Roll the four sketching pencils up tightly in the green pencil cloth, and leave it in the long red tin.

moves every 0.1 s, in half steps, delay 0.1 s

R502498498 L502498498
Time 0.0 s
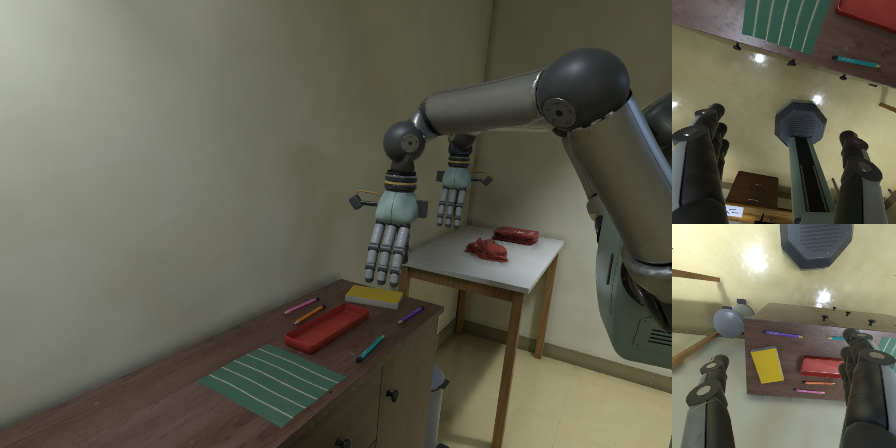C512 R591558558500600501460501408126t500425645i523574647m500574647r477574647e667485561 L536564449501600500540500591126t500576645i523426647m500426647r477426647e581486387

R502494498 L502494498
R502484498e494486499 L502486498e497488503
R502472498e496472501 L502472498e497472503
R502460498e496460501 L502458498e497460503
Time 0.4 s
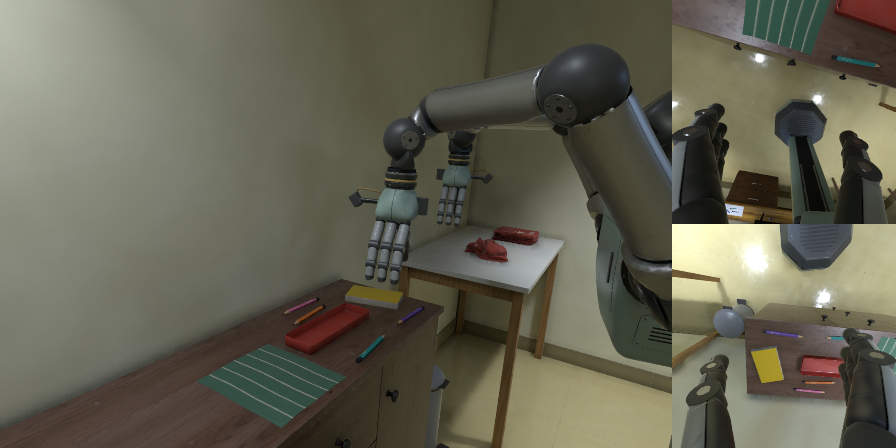C512 R591554558500600501460501408126t500425645i523574647m500574647r477574647e667482561 L536561449501600500540500591126t500576645i523426647m500426647r477426647e581483387

R502450498e495456497 L502450498e501456506
R502446498e494454492 L502446498e501454506
R502450498e495456495 L502450498e501458506
R500456498e495458497 L500456498e499460506
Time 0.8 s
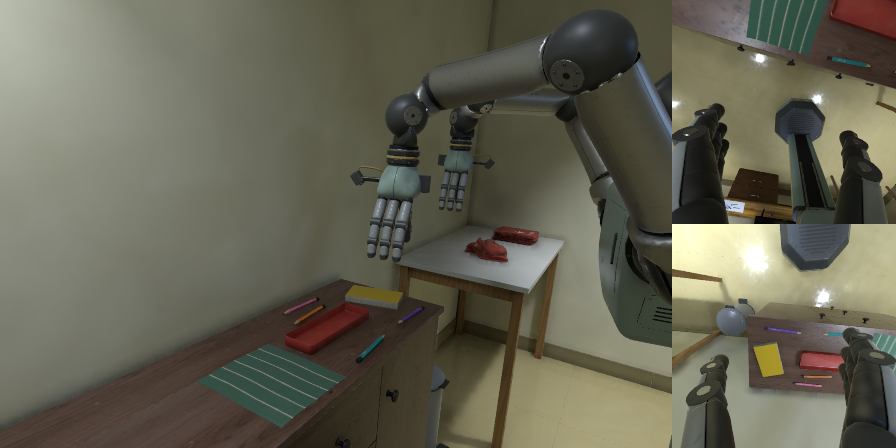C512 R592544558500600501460501408126t500425645i523574647m500574647r477574647e667473560 L536550449501600500540500591126t500576645i523426647m500426647r477426647e581473387

R500456498e494458499 L500458498e497460505
R502458498e494460501 L502458498e497460503
R502458498e496460501 L502458498e497460503
R502458498e496458499 L502456498e497458503
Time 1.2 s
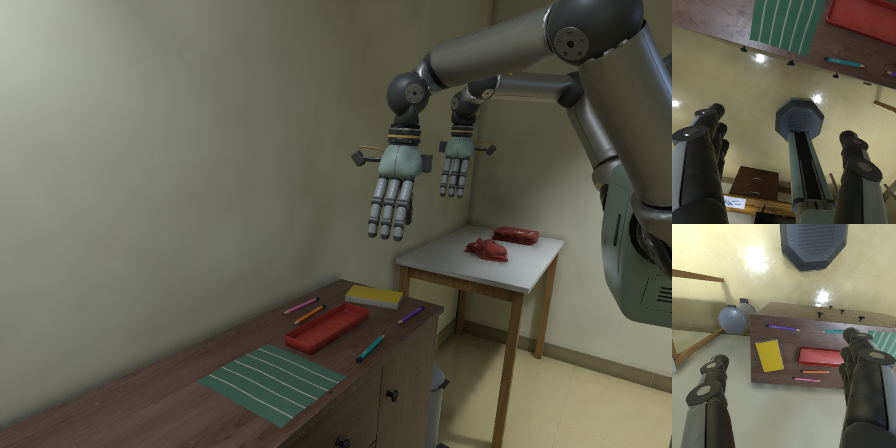C512 R591536558500600501460501408126t500425645i523574647m500574647r477574647e667466560 L536542449501600500540500591126t500576645i523426647m500426647r477426647e581466387

R502456498e496458499 L502458498e497458503
R502458498e494460501 L502458498e497460503
R502458498e494460499 L502458498e497460505
R502462498e496460501 L502462498e495462503
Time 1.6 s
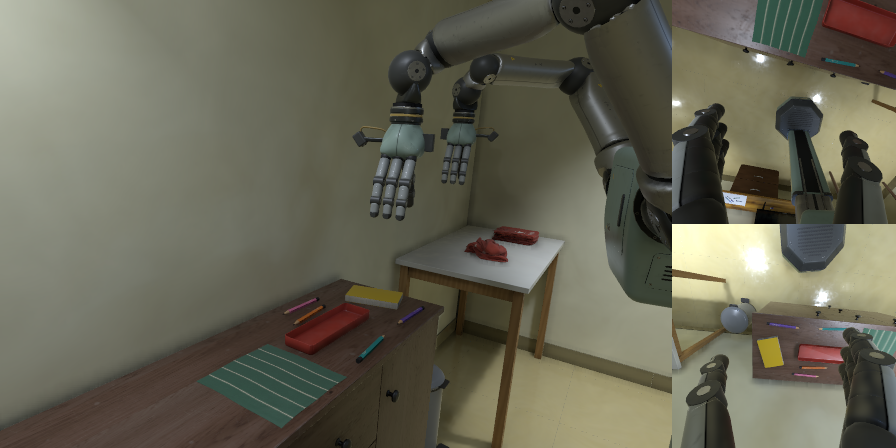C512 R591525558500600501460501408126t500425645i523574647m500574647r477574647e667454560 L536532449501600500540500591126t500576645i523426647m500426647r477426647e581454387

R502474498e494470507 L502476498e492470500
Re495486505 L502488498
hold
R502498498
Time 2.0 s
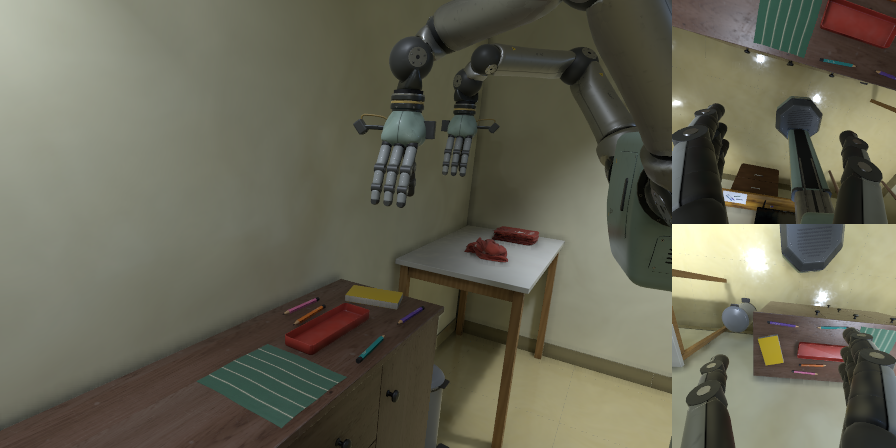C512 R591523558500600501460501408126t500425645i523574647m500574647r477574647e667450561 L536529449501600500540500591126t500576645i523426647m500426647r477426647e580450387

hold
hold
hold
B504501503
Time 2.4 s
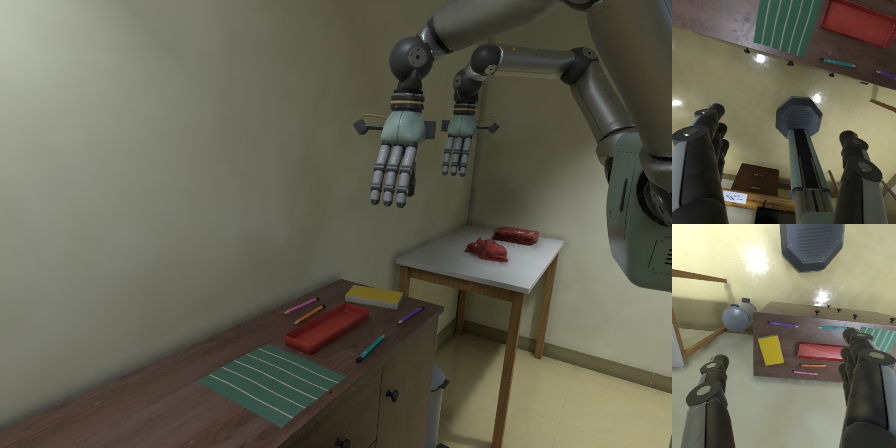C512 R591522558500600501460501408126t500425645i523574647m500574647r477574647e667450561 L536529449501600500540500591126t500576645i523426647m500426647r477426647e581450387

B512502510
B521503517
B530504524
B538506530
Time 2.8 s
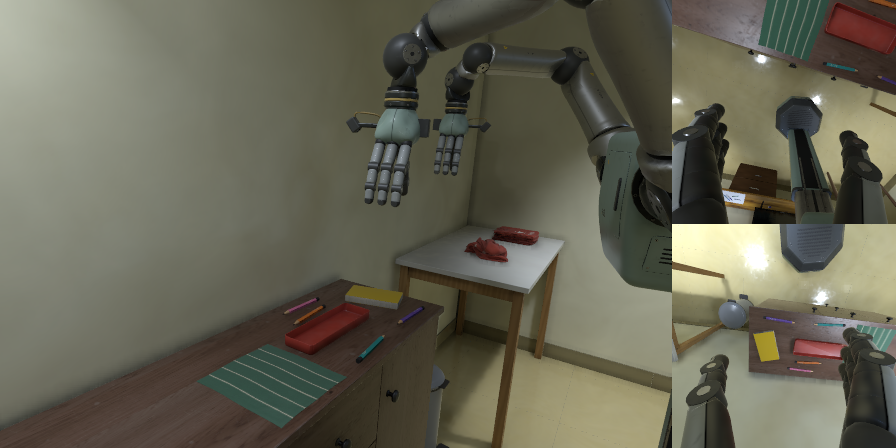C512 R579522556499600501465500406126t500425645i523574647m500574647r477574647e653450563 L529528445500600500536500593126t500576645i523426647m500426647r477426647e575451385

B543508535
B547509539
B551509541
B552509542
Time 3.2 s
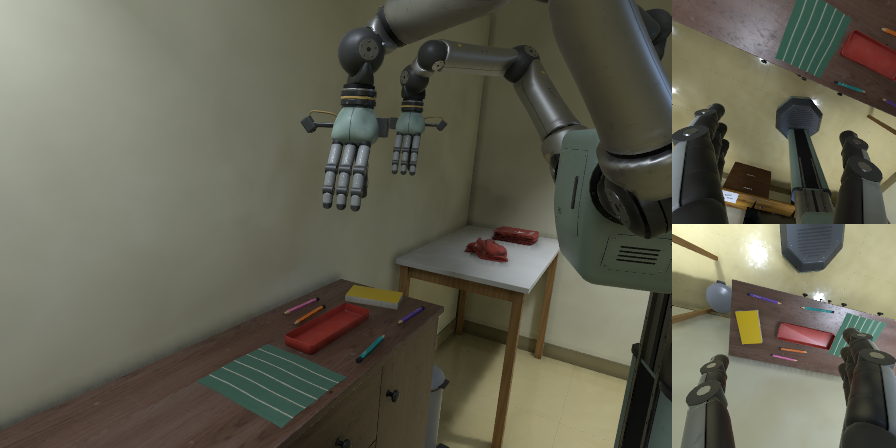C512 R550523550500600501474500403126t500425645i523574647m500574647r477574647e629450564 L511529434501600500527500596126t500576645i523426647m500426647r477426647e566451380

B551509542
B548508540
B545508536
B539507532
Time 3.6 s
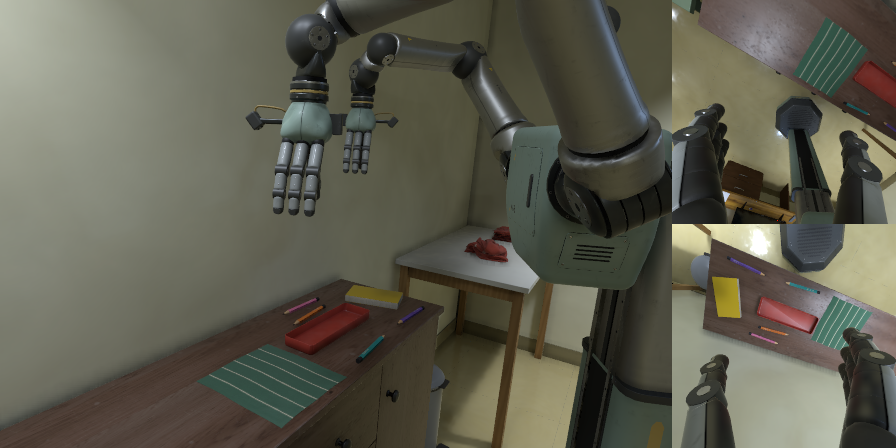C512 R513523537500600501487501401126t500425645i523574647m500574647r477574647e586450561 L490529417501600500513500599126t500576645i523426647m500426647r477426647e551450369

B532505526
B523503519
B516502513
hold
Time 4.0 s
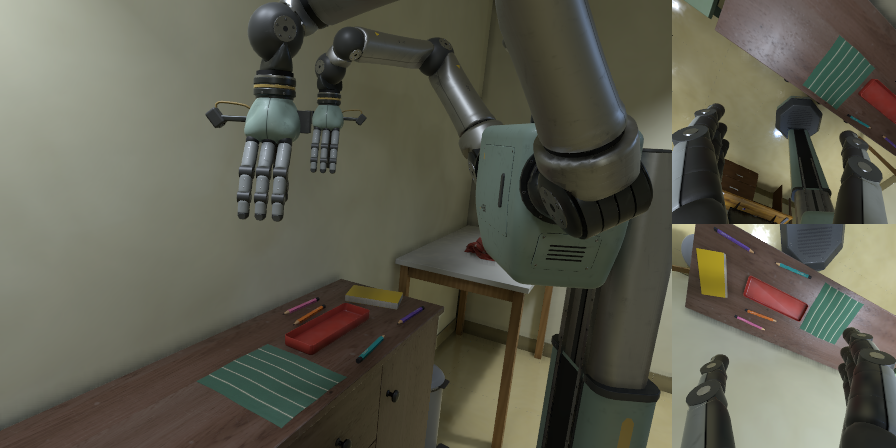C512 R497522528500600501494501400126t500425645i523574647m500574647r477574647e568450558 L482529407501600500507500600126t500576645i523426647m500426647r477426647e545450364

hold
hold
hold
hold
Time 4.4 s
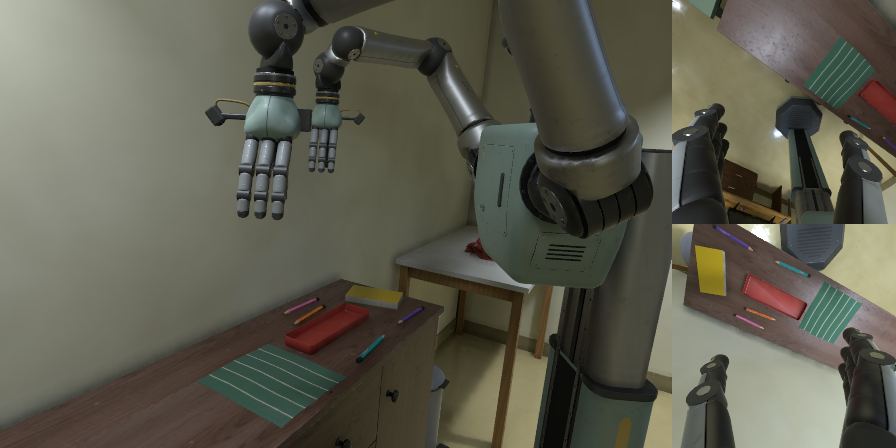C512 R498522529499600501494500400126t500425645i523574647m500574647r477574647e568450558 L483528408500600500507500600126t500576645i523426647m500426647r477426647e545450364

hold
hold
hold
hold
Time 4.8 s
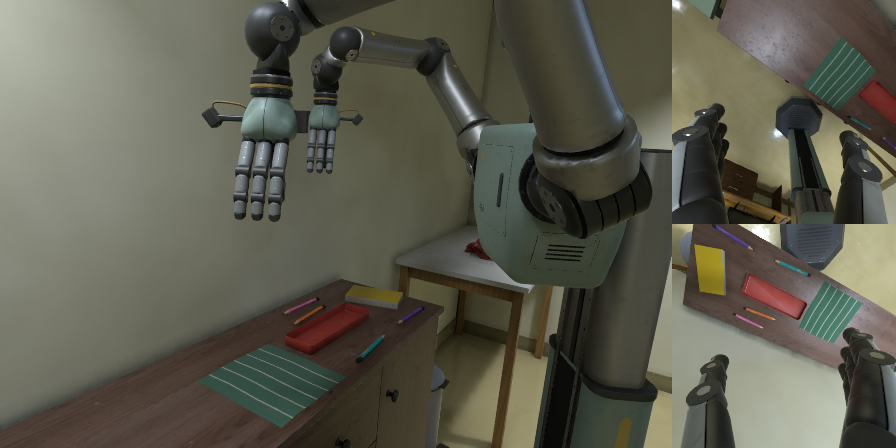C512 R497522529500600501494501400126t500425645i523574647m500574647r477574647e567450558 L482529408501600500507500600126t500576645i523426647m500426647r477426647e545450365

hold
Ri500505498r500505498
Ri500514493r500514493
Ri500523487r500523487
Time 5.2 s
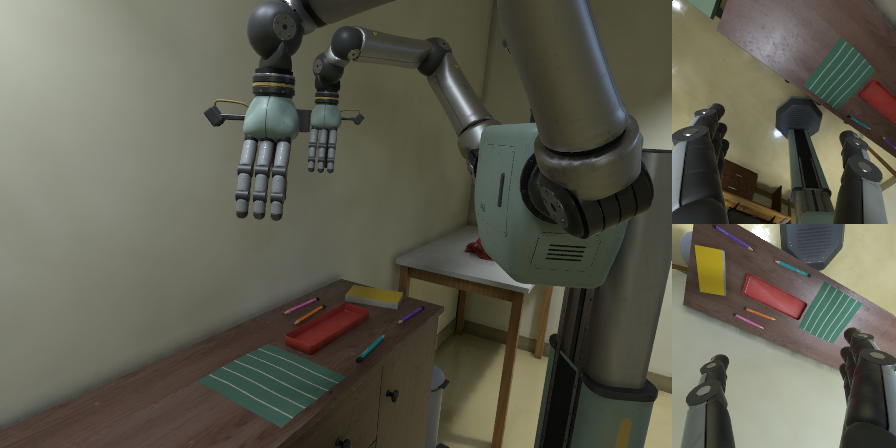C512 R497522529499600501494501400126t500425645i523576646m500574647r477576646e568450558 L482529408501600500507500600126t500576645i523426647m500426647r477426647e545450364

hold
Ri500513491r500513491
Ri500508493r500508493
hold
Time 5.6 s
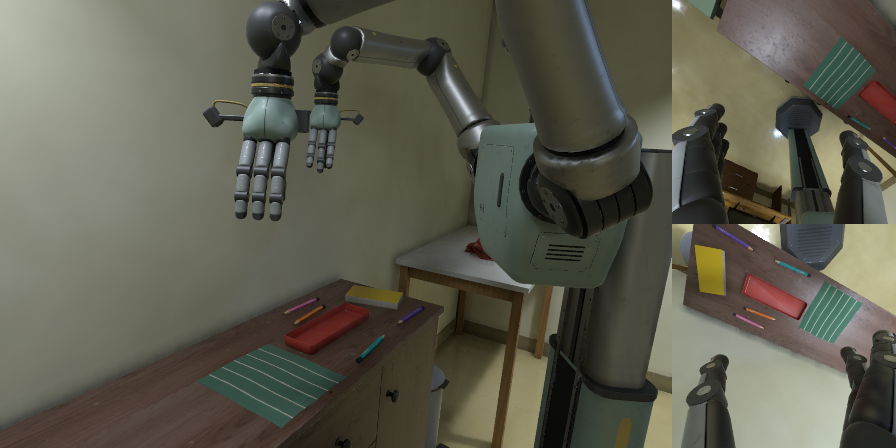C512 R497522529499600501494501400126t500424645i523599632m500574647r477599632e568450558 L482529408501600500507500600126t500576645i523426647m500426647r477426647e545450364

hold
L519500461t500498500i500502500m500502500r500502500
L536500424t500495500i500505500m500505500r500505500
Ri500501500r500501500 L546498408t500492500i500508500m500508500r500508500
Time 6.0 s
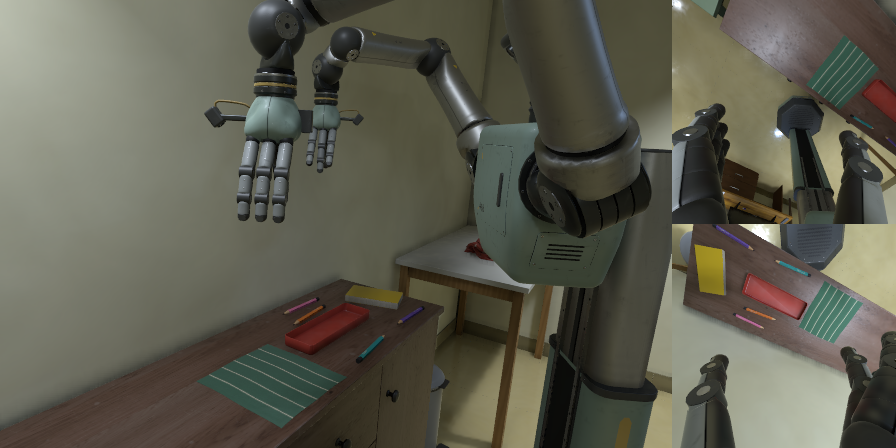C512 R497523529500600500494500400126t500424645i523602629m500574647r477602629e567450558 L484529403501600500507500600126t500574645i523428647m500428647r477428647e547451362

L545498412t500490500i500510500m500510500r500510500
L529500447t500490500i500510500m500510500r500510500
Lt500492500i500510500m500510500r500510500
Lt500493500i500510500m500510500r500510500
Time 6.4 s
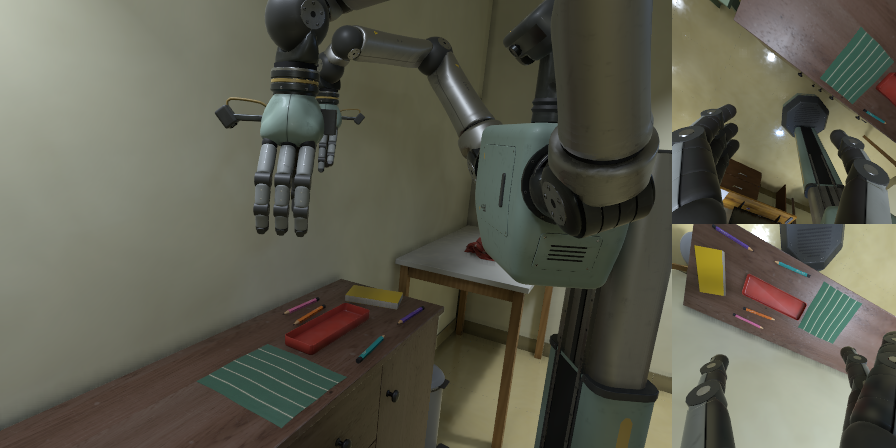C512 R498522528499600501494501400126t500424645i523603629m500574647r477603629e567450558 L492529388500600501507499600103t500562646i523441647m500441647r477441647e556453348

R499502506 Lt500494500i500511500m500511500r500511500
Lt500493500i500511500m500511500r500511500
Lt500493500i500511500m500511500r500511500
L507496497t500492499i500511500m500511500r500511500
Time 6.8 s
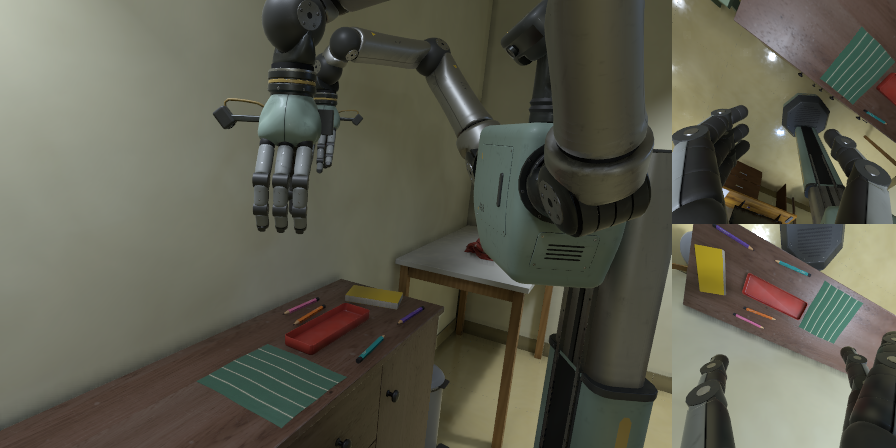C512 R497522529500600501494501400126t500424645i523603629m500574647r477603629e567450558 L491529389501600500507500600082t500555646i523455647m500455647r477455647e555453349

L507496495t500491499i500511500m500511500r500511500
Lt500490500i500512500m500512500r500512500
R502500500 Lt500490500i500512500m500512500r500512500
Lt500490500i500505500m500505500r500505500
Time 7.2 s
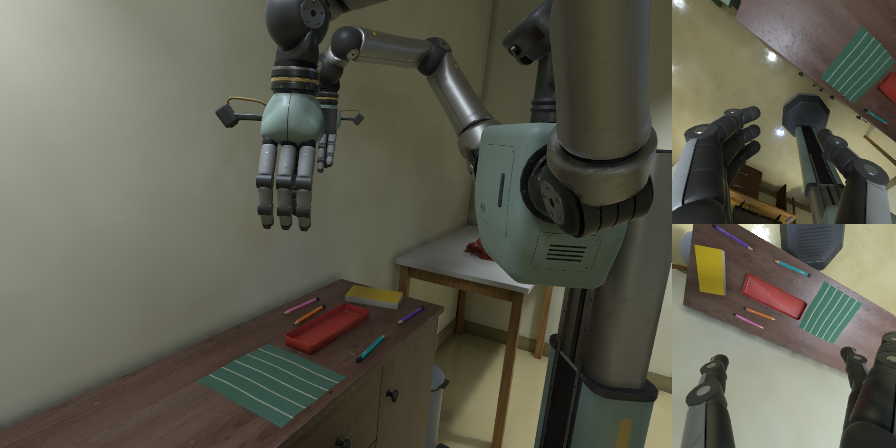C512 R497522529499600501494501400126t500424645i523603629m500574647r477603629e567450558 L492529388501600500507500600062t500546645i523467647m500467647r477467647e556453348

Lt500490500i500505500m500505500r500505500
L504498501t500490500
Lt500489500
Lt500494499i500504499m500504499r500504499
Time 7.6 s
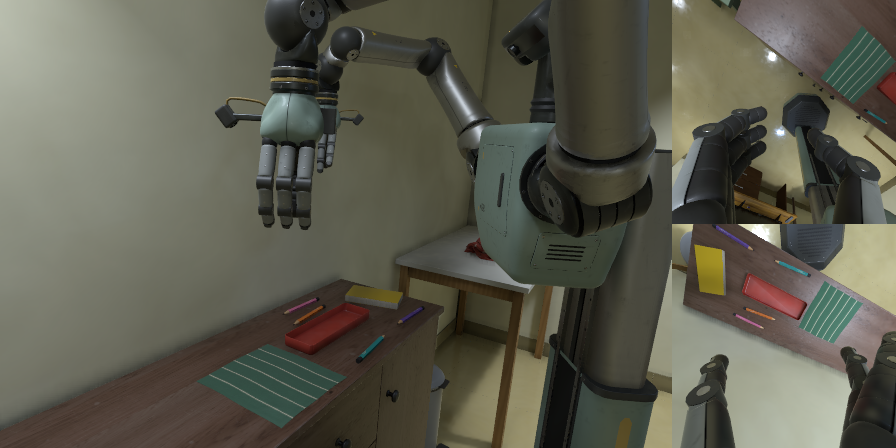C512 R497522529499600501494501400126t500424645i523603629m500574647r477603629e567450558 L492529388501600500507500600043t500534645i523473647m500473647r477473647e556453348

Lt500499500i500501500m500501500r500501500
Lt500498500
R503498505 Lt500492498i500503499m500503499r500503499
R505496513500502502500 Lt500482495i500508498m500508498r500508498
R507494522499504504500 Lt500499500i500499500m500499500r500499500
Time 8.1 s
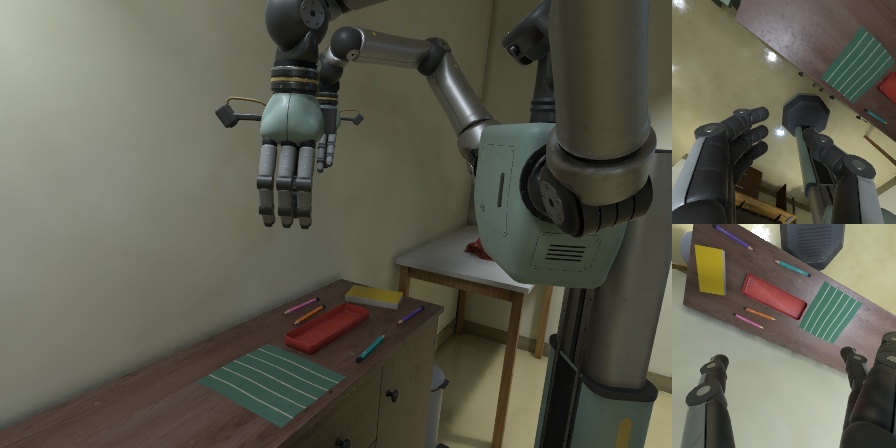C512 R497522529499600501494501400126t500424645i523603629m500574647r477603629e567450558 L492529388501600500507500600037t500529645i523475647m500475647r477475647e556453348

R509494531501504504500
R512494538501506504500e522498511
R514494544501508506500e529498515
R517494551499508506500e534502522
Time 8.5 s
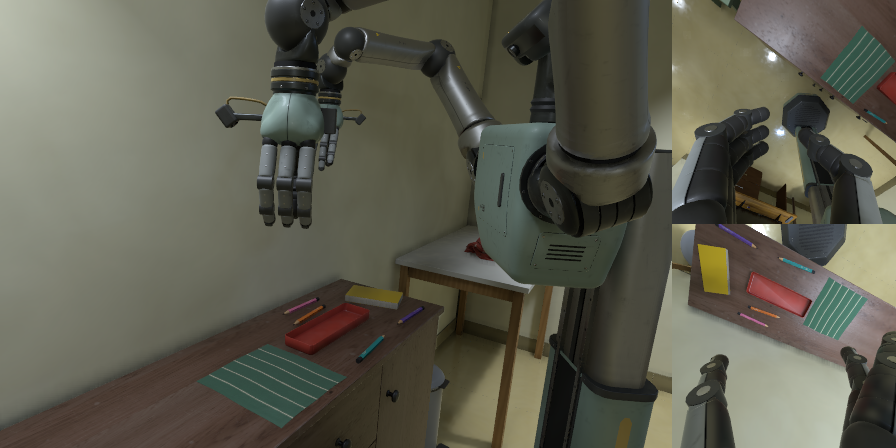C512 R499521537496600501490500401126t500424645i523603629m500574647r477603629e574450562 L492529388501600500507500600035t500527645i523474646m500474646r477474646e556453348

R521496558499508506500e539506525
R524500563498508508500e545510529
R528504566498508508500e548514532
R532506567496510507500e550518534
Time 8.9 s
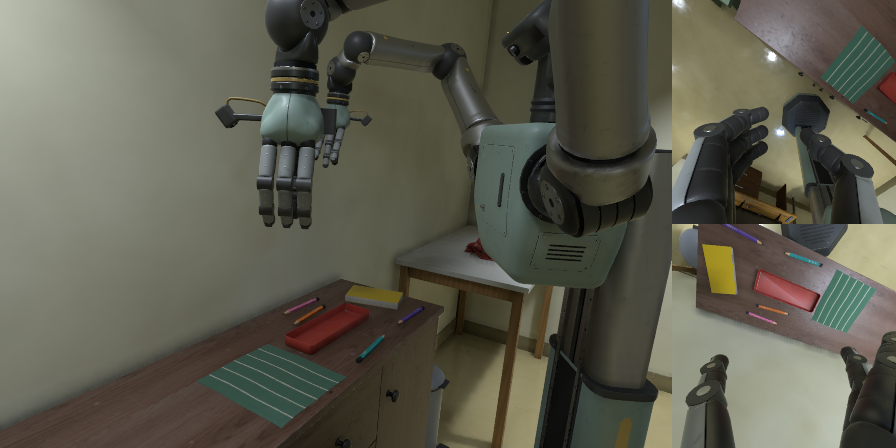C512 R502521548491600500484498401126t500424645i523603629m500574647r477603629e581452567 L492529388501600500507500600036t500528645i523474647m500474647r477474647e556453348

R535512563496510507500e551524536
R537520562494508509500e555530539
R538528558492508508500e555536539
R537536552492506506500e553542539
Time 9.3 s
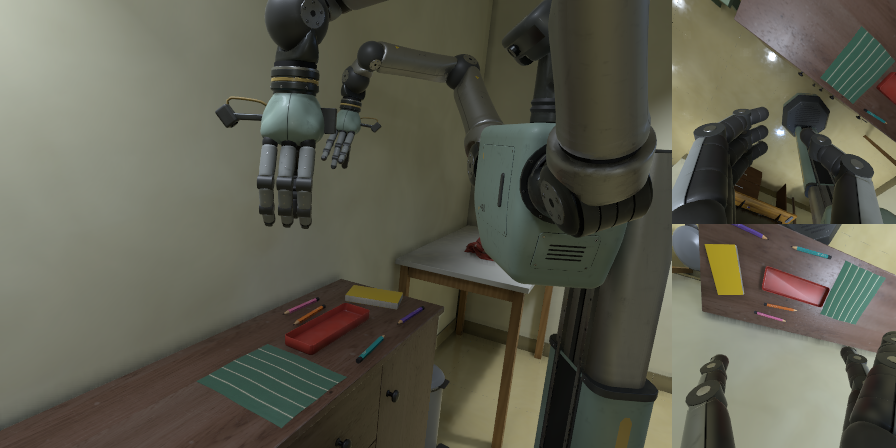C512 R509524562485599496478493403126t500424645i523603629m500574647r477603629e594458576 L492529388501600500507500600036t500528645i523474647m500474647r477474647e556453348

R538546541490504506500e549550538
R536554533488504506500e544556539
R534564522488502506500e540566540
R530570511487498503500e533568536
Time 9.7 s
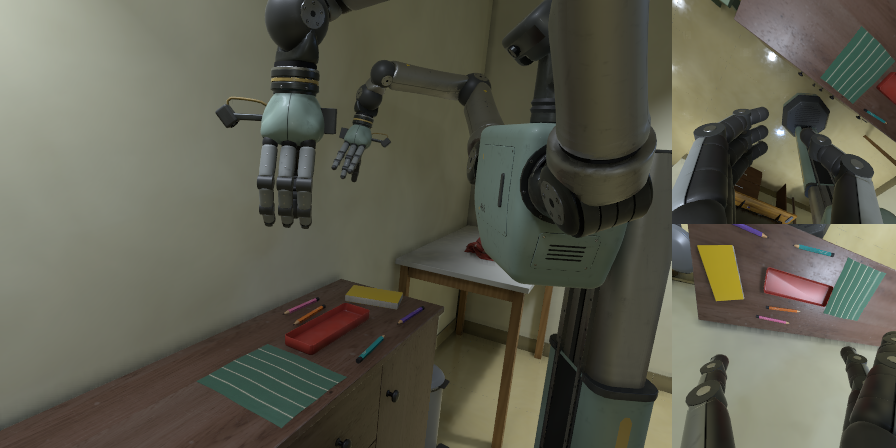C512 R517534572480597489474484405126t500424645i523603629m500574647r477603629e606469585 L492529388501600500507500600036t500528645i523474647m500474647r477474647e556453349

R527578498487496503500
R524582485487494501500
R520586468486490499500e503578530
R513584454486486499500e491584529
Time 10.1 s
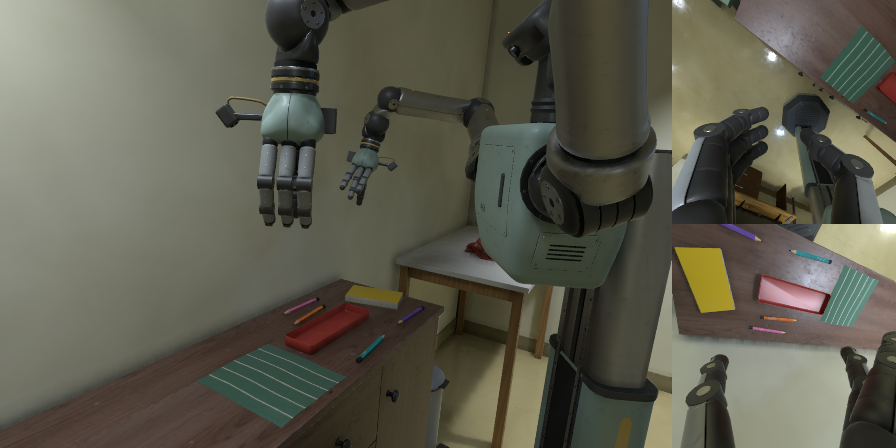C512 R522551573478595478478473406126t500424645i523603629m500574647r477603629e612485593 L492529389501600500507500600036t500528645i523474647m500474647r477474647e556453349

R508582440488482499500e482584525
R504576427490480500500e473582520
R503572416492476500500e461578516
R500562410493472503500e452570512
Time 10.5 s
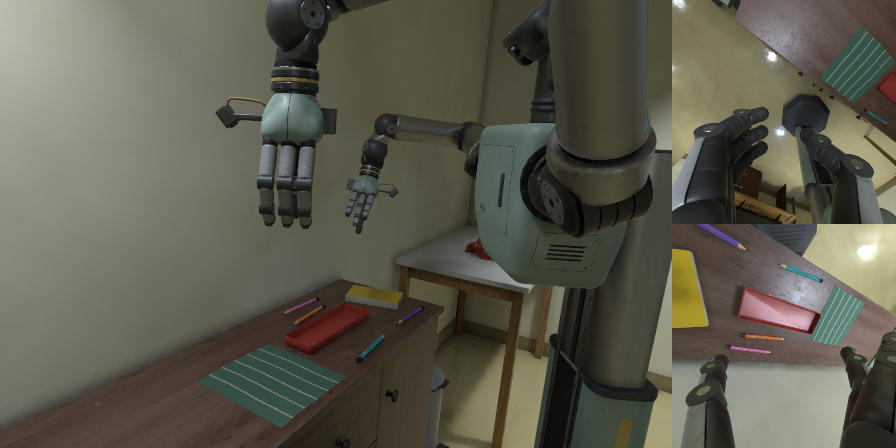C512 R523572558482592465492463407126t500424645i523603629m500574647r477603629e607507598 L492529389501600500507500600036t500528645i523474647m500474647r477474647e556453349

R501556406495468503500
R500546402497466503500
R506544401500464502500e431548498
R508534410503464505500e430532494
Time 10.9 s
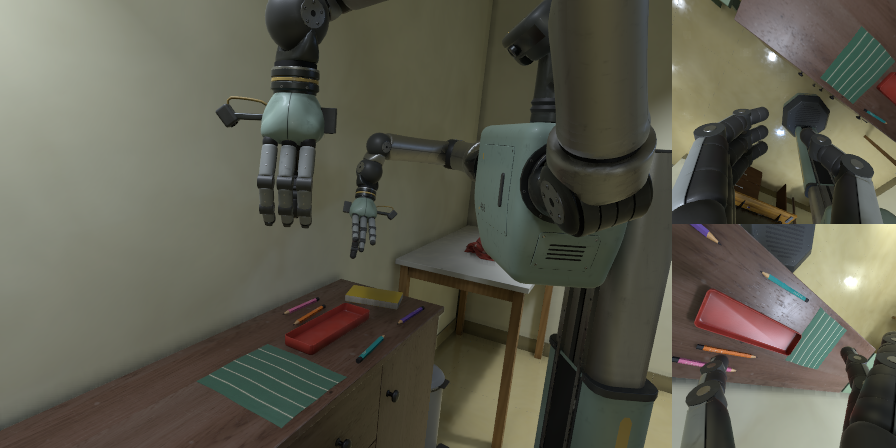C512 R523583540489591459512460409126t500424645i523603629m500574647r477603629e598516599 L492529388501600500507500600036t500528645i523474647m500474647r477474647e556453349

R511526416505464505500e426518491
R516524424507464506500e427512487
R517520434509464506500e430506484
R519520443511464507500e428494481
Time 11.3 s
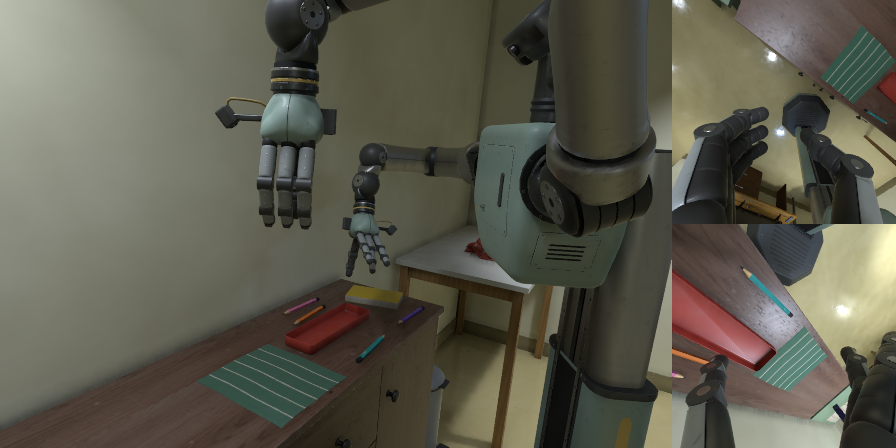C512 R526591520498592461541465416126t500424645i523603629m500574647r477603629e578522596 L492529388501600500507500600036t500528645i523474647m500474647r477474647e556453349

R521518454513464507500e435488479
R520514466513466507500e437482479
R522514474515468506500e439474478
R520512484517470506500e444472477
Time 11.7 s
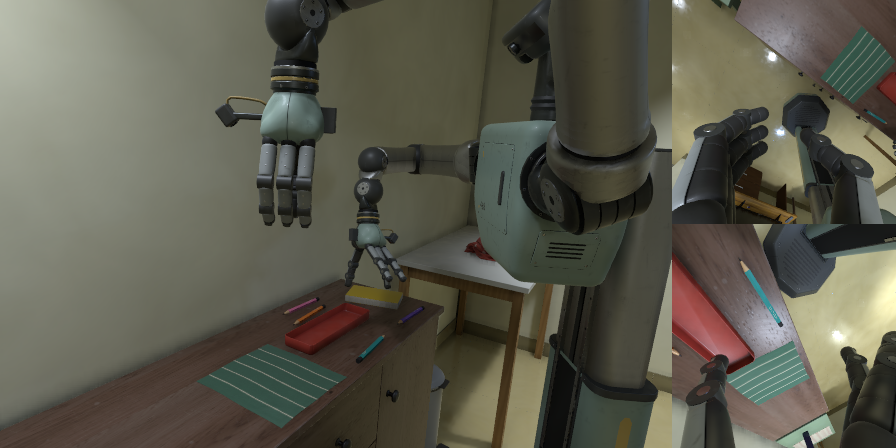C512 R529594511503595469561474425126t500424645i523603629m500574647r477603629e568519593 L492528388501600500507500600036t500528645i523474647m500474647r477474647e556452348

R518508492517472506500e452470477 Le501496506
R516506500515476506500e459464474
R513506505515478506500e464466477
R512506509515480506500e470470481
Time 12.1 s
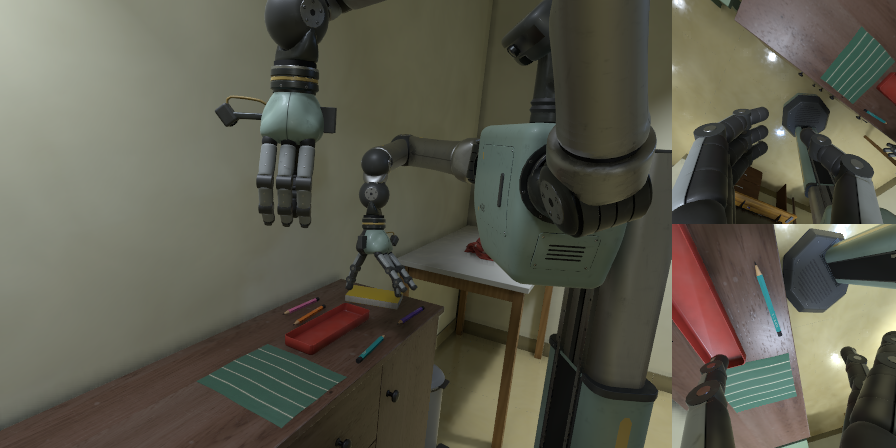C512 R533597510503599483577487438126t500424645i523603629m500574647r477603629e556510587 L492528388501600500507500600036t500528645i523474647m500474647r477474647e556452349

R511504513515482506500e472470477
R509502514514486503500e477472482
R508502512512488503500e479476483
R506500512510490502500e483478484
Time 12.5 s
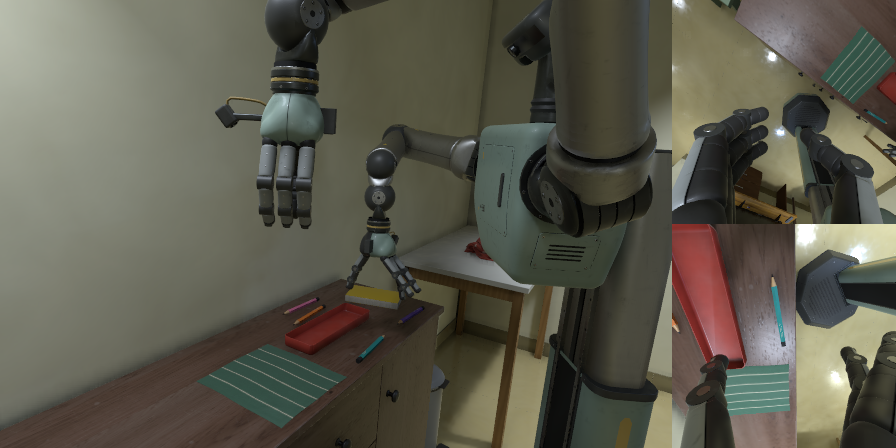C512 R535598513502600494585496447126t500424645i523603629m500574647r477603629e551504583 L492529388501600500507500600036t500528645i523474647m500474647r477474647e556452349

R504498511508492502500e489482487
R504498509506494501500e492488490
R503498505504496501500e495492497
Re495496495
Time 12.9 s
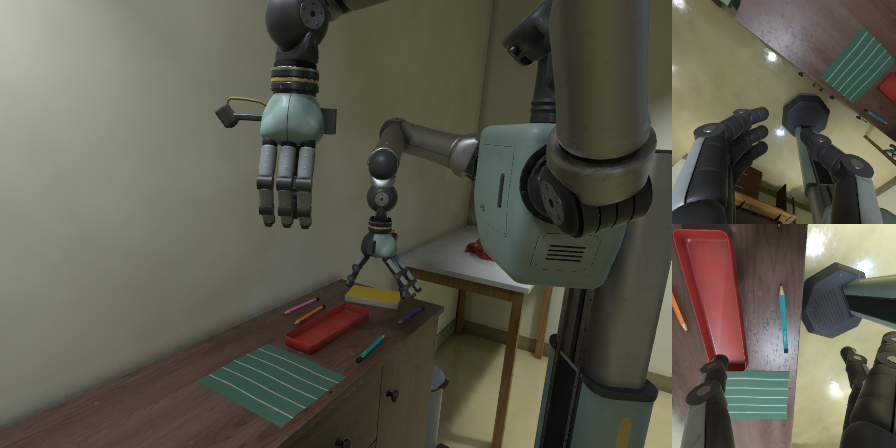C512 R535598515501600500588499452126t500424645i523603629m500574647r477603629e550501581 L492529388501600500507500600036t500528645i523474647m500474647r477474647e556452349

R502500500
hold
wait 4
R504496499
hold
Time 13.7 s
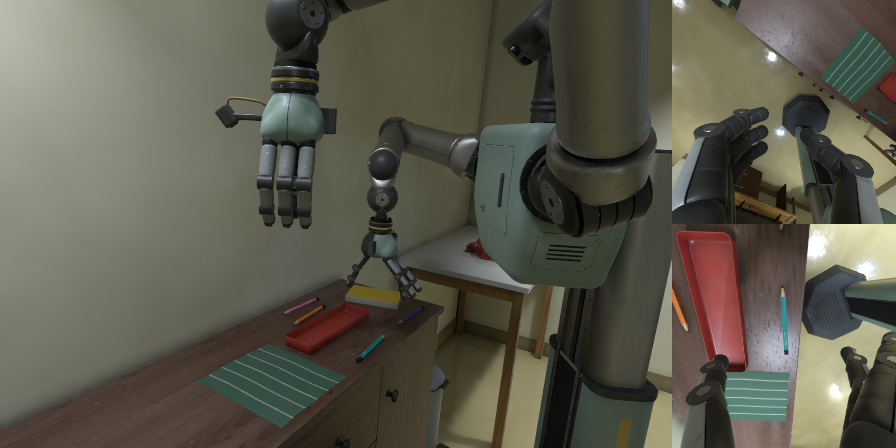C512 R535598515501600500588499453126t500424645i523603629m500574647r477603629e549501581 L492529388501600500507500600036t500528645i523474647m500474647r477474647e556452349

hold
hold
R502514500t500503500m500497500
R502530500499498496500t500507500m500493500
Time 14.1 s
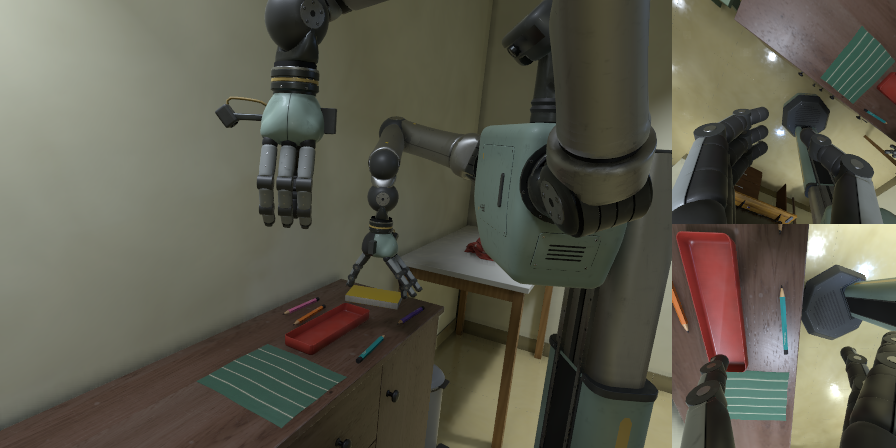C512 R535599515500600500588499453126t500425645i523603629m500573647r477603629e549502581 L492529388501600500507500600036t500528645i523474647m500474647r477474647e556452349

R502538500497498493500t500510500m500491500
R500536500495500495500t500510500m500490500
R502536500495500495500t500509500m500490500
R502536500497500495500t500508499m500490499
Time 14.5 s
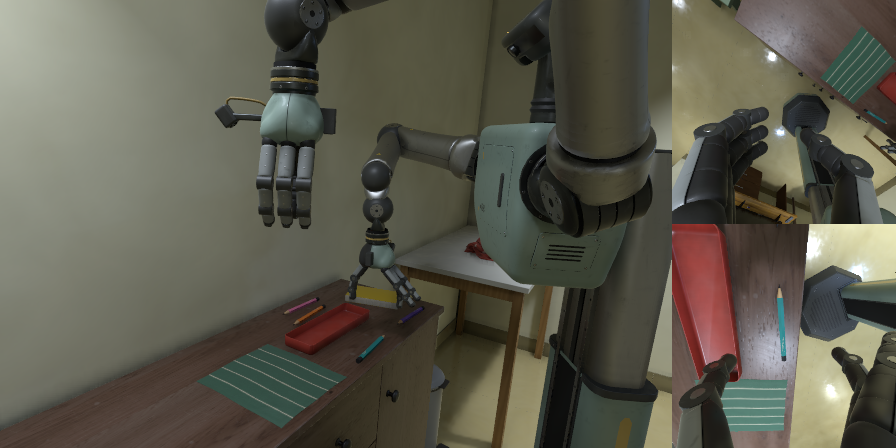C512 R535607515505600498588494453108t500436646i523603629m500562647r477603629e549506581 L492529388501600500507500600036t500528645i523474647m500474647r477474647e556452349

R502536498497500495500t500506499m500489499
R502534498497500495500t500506500m500489500
R502532500497500495500t500507500m500489499
R502532500497500495500t500508500m500489494e495516497
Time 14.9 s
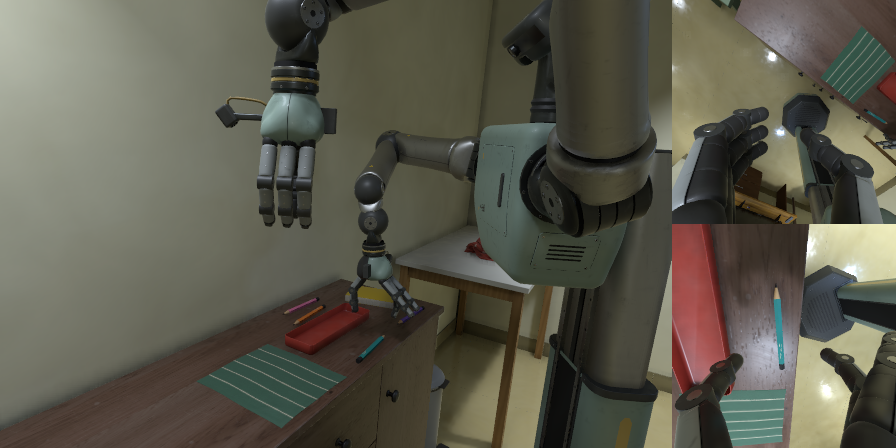C512 R535615515510599495588489454085t500444645i523603629m500547646r477603629e548512581 L492529388501600500507500600036t500528645i523474647m500474647r477474647e556452349

R500532500497500497500t500509500m500489489e495512497
R502530500498500498500t500509498m500490486
R502528498498500498500t500509495m500490490
R502526498498500498500t500509492m500491495
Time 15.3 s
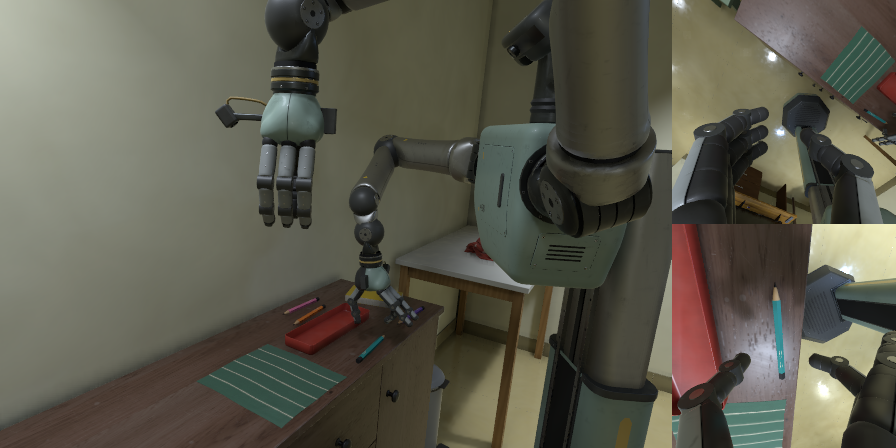C512 R535622515512599494588487454062t500453644i523603629m500533634r477603629e546515580 L492529388501600500507500600036t500528645i523474647m500474647r477474647e556452349

R502524500t500509490m500490499
R502520500498500500500t500509488m500495500
R502520498t500509491m500495500
R502518498500500500500t500508495m500496500
